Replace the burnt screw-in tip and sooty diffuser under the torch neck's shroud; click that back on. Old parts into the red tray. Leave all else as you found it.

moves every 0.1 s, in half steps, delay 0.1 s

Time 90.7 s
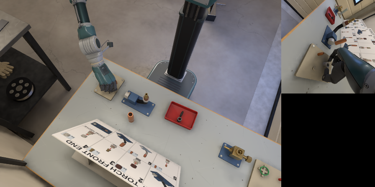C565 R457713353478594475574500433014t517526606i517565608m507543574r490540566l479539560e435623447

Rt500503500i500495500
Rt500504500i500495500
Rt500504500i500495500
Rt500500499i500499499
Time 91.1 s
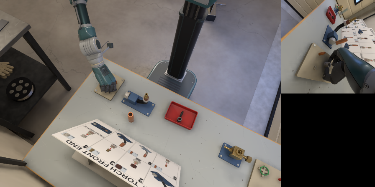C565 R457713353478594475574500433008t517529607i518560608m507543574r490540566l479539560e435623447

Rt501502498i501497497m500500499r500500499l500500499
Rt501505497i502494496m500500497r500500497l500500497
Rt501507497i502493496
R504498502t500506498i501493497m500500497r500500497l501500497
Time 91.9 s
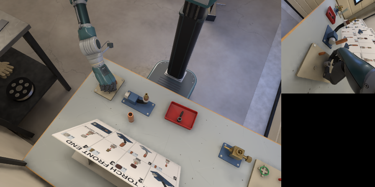C565 R457713353478594475574500433005t518531606i519560608m507543569r491540561l479540555e435622447

R524448489e498472497
R543440481500498500500m500500497r499501498l500501498e498466484
R560438473500494500500t500503498i501493497m500500497e500470473
R569436469501492502500t499501499i500495498m500501498e502474466
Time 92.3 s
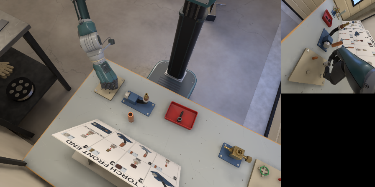C565 R463702350478594474575499434005t518532607i519560608m507543565r490540558l479540552e435616444

R575436467501492502500r500502499l500501500
R577438466500492500500r500502500
R577442466500490500500i501495497m500500501
R577444463500490500500
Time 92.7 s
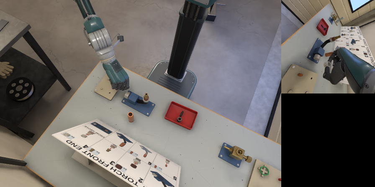C565 R477689343479594474579500439006t518531607i518560609m507544564r490542557l478541552e436611435

R579444462500490500500e516474441
R580448463500492500500e519470439
R580452463500494500500
R578460464500494500500
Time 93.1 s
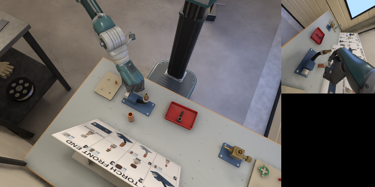C565 R493678334481594472583500444006t518531607i518560608m507544565r490542558l478541552e440606422

R560484473
R539504481
R520510493
hold
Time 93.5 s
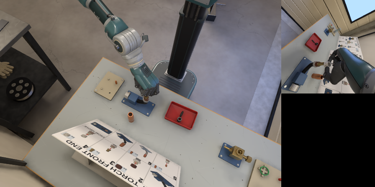C565 R504676329482594472584500446006t518531607i518560608m507544565r490542558l478541552e443606414

hold
hold
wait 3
R501502502
hold
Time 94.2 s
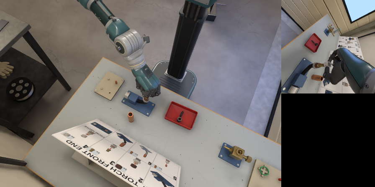C565 R504676329482594472584500446006t518531607i518560608m507544565r490542558l478541552e443606414

hold
hold
R503502500
R502506499
R502510499
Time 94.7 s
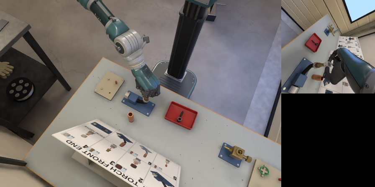C565 R504677329482594472584500446006t518531607i518560608m507544565r490542558l478541552e443606414

R502510496
R504508495
R504506495
R503506498
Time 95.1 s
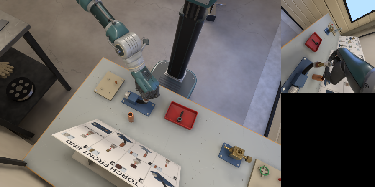C565 R503679328482594472584500446006t518531607i518560608m507544565r490542558l478541552e443607414

R504508499
R504510502
R503512500e500502500
R503512500e500502500
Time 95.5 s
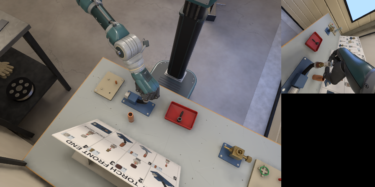C565 R503680327482594472584500446006t518531607i518560608m507544565r490542558l478541552e444608413

R503510500e502504496
R504510502
R504510502
hold
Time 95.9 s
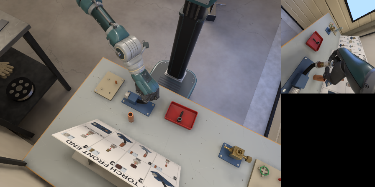C565 R504683328482594472584500446006t518531607i518560608m507544565r490542558l478541552e444609413

hold
hold
hold
R503498500500502500500t500501499i501497499
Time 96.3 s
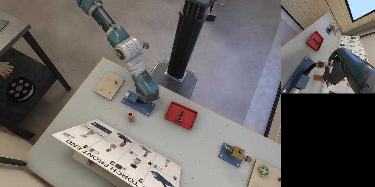C565 R504683327482594472584500446006t518531607i518560608m507544565r490542558l478541552e444609413

R503498500499504498500i500499500
R504498502499504498500t500499500i500501500
R504498502
R503496500500504500500t500498500i500502499
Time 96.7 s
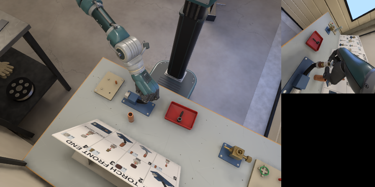C565 R503683328482594472583499444007t518530607i518561608m507544565r490542558l478541552e444610413

R501490502t500497500i500502499
R499472506t499494500i499507499m500500502r500499501l500499501
R491460512t499490501i499510500m500499505r500500503l500498504
R467472532506494498500t499494500m500500506r500500504l500499503
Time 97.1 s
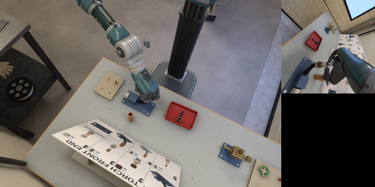C565 R503679328482594472582499443014t517526607i518566607m507544566r490542558l478541553e443607415

R442494553511488494500m500500506r500500504l500500503
R428514564515482494500m500500505r500500503l500500503
R429524565518478491500l500500502
R431534561521476492500r500500502l500500502
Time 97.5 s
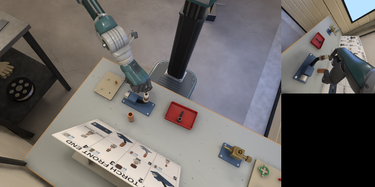C565 R491679339487597478587500450022t517521607i517572608m507543573r490542563l478540557e437609429

R434542559521474492500l501500501
R437550556521476492500
R441556551520476493500r500499501l501500501e498528514
R447566546518480494500l500499501
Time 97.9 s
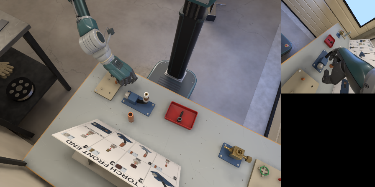C565 R477688352497600491594500466022t517521607i517572608m507543574r490542564l479540558e436617436

R457572537514484495500r500499501
R473568525510490497500r500499501
R490556513
R499532506
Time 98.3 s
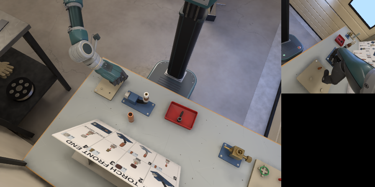C565 R469703359501600500597499476022t517521607i517572608m507543574r490540566l478539559e437623435

hold
hold
hold
hold
R503510500t500503499i500497500
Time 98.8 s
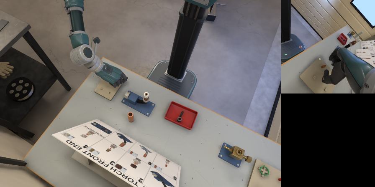C565 R469705360500600500597500475022t517521607i517572608m507543574r490540566l478539559e437624435

R503520500t500505499i500495500
R503526500e504510492
R503526500t501503500i501495500e504508492
R504524502i501495500
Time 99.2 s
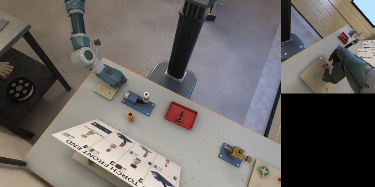C565 R469710359500600500597500475015t517526606i517567608m507543574r490540566l478539559e437626434

R504522502t501502500i501495500
R503514500t500502500i500495500
Rt500503500i500495500
Rt500504500i500495500
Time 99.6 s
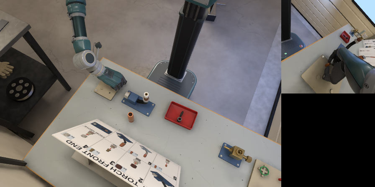C565 R469714360500600500597500475009t517528606i518561608m507543574r490540566l478539559e438628433

Rt500504500i501495500
Rt500504500i501495500
Rt500504500i501495500
Rt500504500i500495500
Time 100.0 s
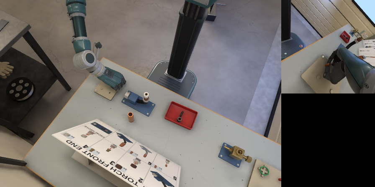C565 R469714360500600500597500476001t517533606i519555608m507543574r490540566l478539559e438628433

Rt500500499i500499499
Rt500502498i500497497m500500499r500500499l501500499
Rt501505497i501495496m500500497r500500497l501500497
Rt501506497i501494497
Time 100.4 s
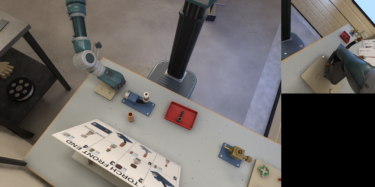C565 R469714360500600500597500476000t517534606i519554607m507543573r490540565l479539558e438628433

R503496500t501506498i501493497m500500497r500500497
R503480500m500500497r500500497l501501497
R508460497500498500500m500500497
R522442486500484500500t500506497m500500497r500500497
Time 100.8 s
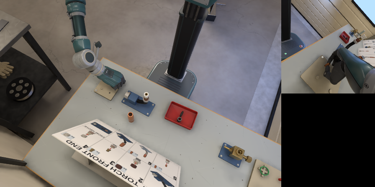C565 R469710359500600500597500476000t518534606i519554608m507543569r490540561l479540555e437626434

R540432473500466500500t500504498i501495497m500500497r500500497l500500498e508472454
R556424458500446500500t500503498m500500497l500500498
R565424450500432500500t500502499i501496498r500501498l500501499
R570426446500422500500m500501499
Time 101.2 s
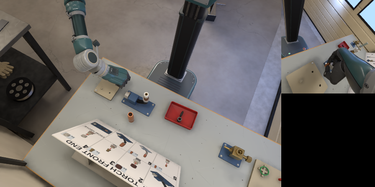C565 R479695351500600500599500511000t518534606i519554608m507543566r490540558l479540553e441621420

R571428448500416500500t500503498m500501499r499502499l500501500e564474378
R572430446500416500500t500502499e576468381
R574432445500422500500t500503498i501495497e587470386
R574438445501432502500t500504498m500500499r500501499l500500499e592474402
